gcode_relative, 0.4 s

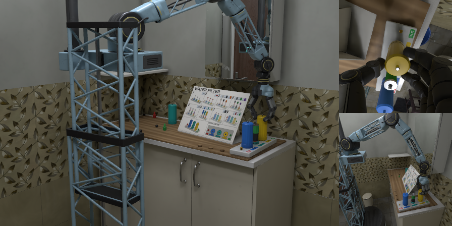R 690 -403 1028, 0 0 -100, 12 -99 0, 50, tips 0 -33 176, 30 25 177, 0 40 179, -30 25 176. Base. Camera -1356 -1179 1493, 81 54 -20, 56 -83 0

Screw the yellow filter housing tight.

G91 G1 X3.8 Y-0.5 Z-0.4 A-0.2 B-0.1 C-43.9 S34.4
